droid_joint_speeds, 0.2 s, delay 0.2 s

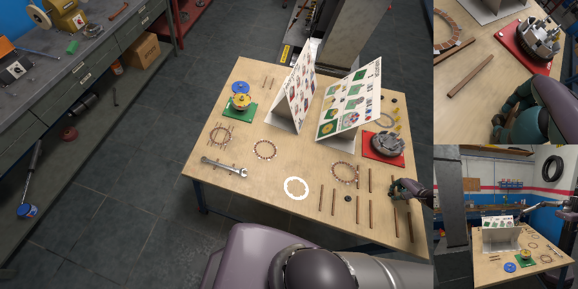R joints 71 101 62 44 -40 37 -60, 558 -439 19, 0 0 -100, 99 15 0, 11, tips 15 29 124, 15 66 125, 7 43 74, -10 40 66, -21 39 59. Torso joints 876. Base. Camera 7 174 908, 50 18 -85, 34 -94 0

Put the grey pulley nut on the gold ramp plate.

[-0.01, 0.00, 0.00, -0.01, 0.00, 0.01, -0.01, 0.95, 0.000, 0.000, 0.000, 0.000, 0.000, 0.000, 0.000, 0.000, 0.000, 0.000, 0.000, 0.000, 0.000, 0.000, 0.000, 0.000, 0.000, 0.000, 0.00]
